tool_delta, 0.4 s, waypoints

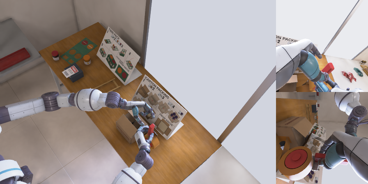R 145 1561 683, 58 50 64, -67 -15 73, 16, tips 19 38 153, 29 73 154, 6 76 153. L 126 1466 729, 55 51 -66, -76 -1 -64, 42, tips 22 -15 153, 22 -101 155, 8 -54 93. Base. Camera 1828, 4 84 54, 100 -5 0

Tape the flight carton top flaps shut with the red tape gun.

R499500500500500500485t499533487i500483494m500488495 L501500507500500500495t500495500i500505500m500500500
